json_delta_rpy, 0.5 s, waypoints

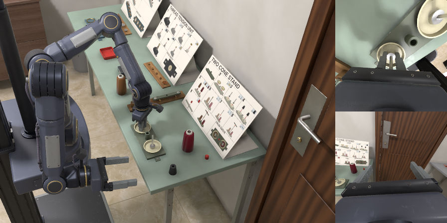R 227 -447 361, 99 -13 -11, -10 -97 24, 110. L 447 37 29, 1 0 -100, -76 -65 0, 23. Base. Camera 15 -1174 1302, 31 67 -67, 92 -39 4

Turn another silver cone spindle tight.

{"right": {"position": {"x": -0.3, "y": 0.4, "z": 0.2}, "rotation": {"roll": -0.1, "pitch": -0.1, "yaw": 0.0}}, "left": {"position": {"x": -0.8, "y": 2.0, "z": 0.4}, "rotation": {"roll": 0.5, "pitch": 0.6, "yaw": -60.2}, "grip": 0.09}, "base": {"forward": 0.1, "left": -0.1, "turn_left": 0.0}}
